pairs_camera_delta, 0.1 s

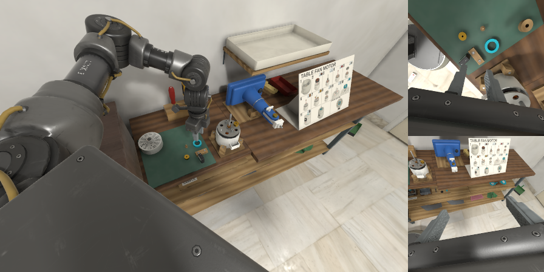R 535 125 248, 4 -30 95, 91 -38 -15, 110. L -24 -6 716, 0 62 79, 44 -71 55, 35. Base. Head 33 52. Camera 713, 0 -62 -79

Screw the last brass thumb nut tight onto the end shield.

R: position x=+0 y=+0 z=+0 | L: position x=-20 y=+18 z=+9 rotation rx=+0.0 ry=-16.4 rz=-20.8 | base forward=+0 left=+0 turn_left=+0.0
